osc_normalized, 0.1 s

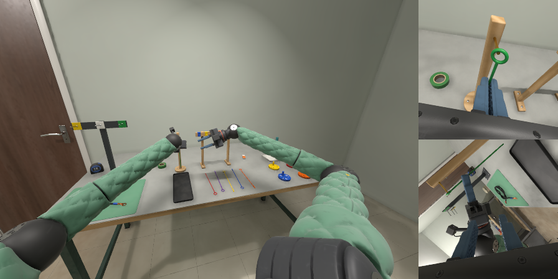R 661 -627 245, 64 69 -35, -55 9 -83, 36. L 819 -583 201, 63 -62 -47, -70 -72 0, 3. Camera 122 -81 544, 62 -71 -33, -75 -66 0

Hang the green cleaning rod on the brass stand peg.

[0.000, 0.000, 0.000, 0.000, 0.000, 0.000, 0.34, 0.031, -0.020, -0.006, 0.000, 0.000, 0.000, 1.00]
